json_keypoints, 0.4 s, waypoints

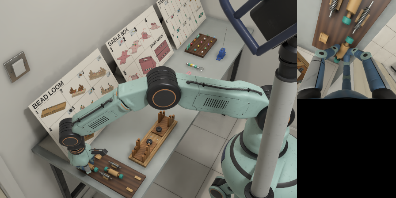R 513 365 30, 0 -12 -99, -1 99 -12, 13, tips 0 -27 152, 7 5 146, -7 5 146. Base. Camera -47 796 1070, 38 -60 -71, -85 -53 0
{"arm": {"points": [513.4, 378.5, 148.7, 513.2, 348.0, 31.5, 512.9, 381.1, 27.6], "thumb": [0.0, -27.3, 151.8], "index": [6.6, 4.5, 146.4], "middle": [-7.2, 4.8, 146.1]}, "base": [0.0, 0.0, 0.000]}

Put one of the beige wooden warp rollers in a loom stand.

{"arm": {"points": [508.1, 368.9, 199.9, 507.5, 349.5, 81.0, 507.3, 369.4, 79.4], "thumb": [0.0, -22.2, 150.6], "index": [1.0, -1.6, 142.2], "middle": [-3.4, 0.7, 144.8]}, "base": [-0.2, -0.2, 0.000]}
